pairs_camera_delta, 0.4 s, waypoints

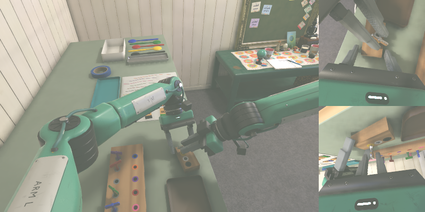R 83 130 633, -72 46 52, -15 63 -76, 20. L 80 142 677, 22 98 3, -96 22 -19, 66. Camera 565, -5 -78 -63

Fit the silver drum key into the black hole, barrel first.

R: position x=-6 y=+4 z=+4 rotation rx=+0.0 ry=+0.0 rz=+0.0 | L: position x=+1 y=+2 z=+0 rotation rx=-0.1 ry=+0.0 rz=+0.0 grip=-28
